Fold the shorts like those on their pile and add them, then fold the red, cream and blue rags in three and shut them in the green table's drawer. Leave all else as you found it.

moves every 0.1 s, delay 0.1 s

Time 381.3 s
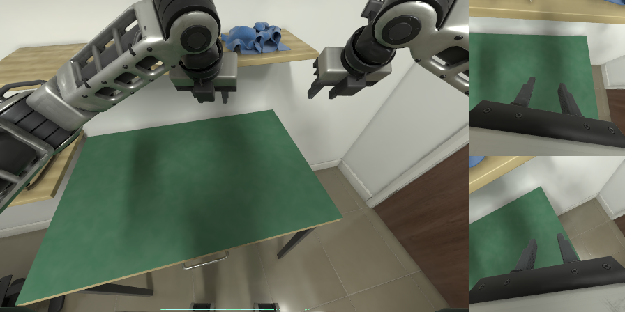C550 R553555348500583556600501498041e612536283 L488555343501583556600500499046e424544303 E500550

R497472525503500501500 L510472519502500500500e505461505
R496473527 L510473522503500500500
R495474529502500501500 L510474524e512475503
R495474532502501500500 L510475528502501499500e513476502
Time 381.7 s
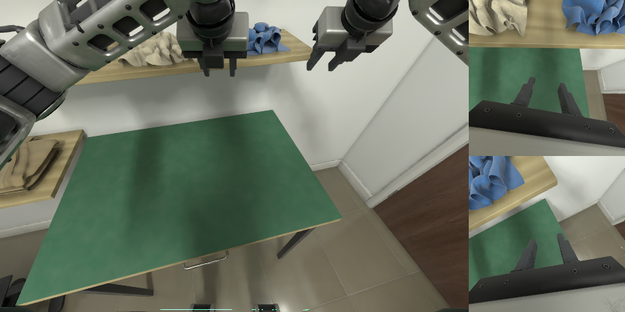C550 R551543360499581558600502498041e606531290 L493543352500581559600500499046e427529306 E500550

R494476535502501500500 L509476532502501500500e517480502
R493480537502501501500 L508479535502500500500
R493483539503501501500 L508482538502500500500
R493490538 L508489538502500500500
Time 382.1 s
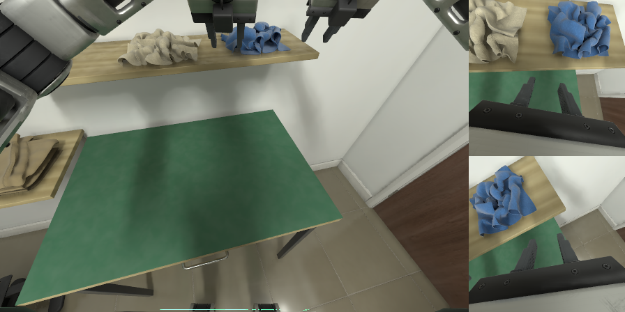C550 R548533374499580560600503497041e596525297 L497534366501580560600500499046e434520307 E500550

R493496537502502500500 L507496538
R494504535 L507504536
R494508532501502500500 L506509533
R496510524501502500500 L505510526
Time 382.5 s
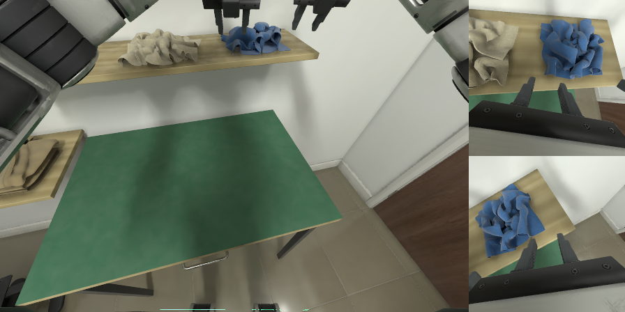C550 R546533390500579561600503495041e584522303 L500533382501579561600500499046e445516307 E500550

R497508516 L503508517
R499505507 L501505508
R500502502 L500503503501500500500
hold
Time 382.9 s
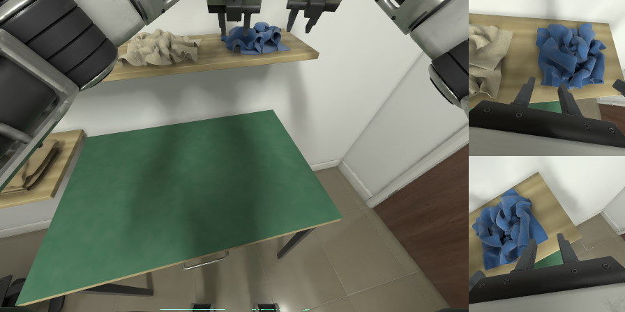C550 R544535395501579562600503494041e578522305 L501535388501579561600500499046e452517307 E500550

hold
R499502503500498500503 L500503502500499500503
R497505506500496500500 L500506504500498500506
R494509510500492500500 L501511506500497500500
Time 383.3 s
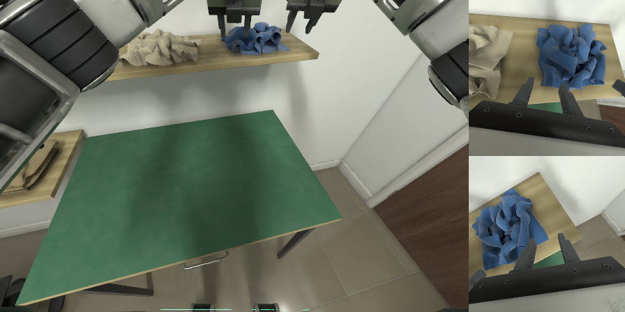C550 R544536396500579562600503496044e578522305 L501536389500579562600500500052e452517307 E500550

R493513513500489500500 L500515508500496500500
R493515513 L500517509
R493516511500497500500 L499517508
R493513508 L499513505
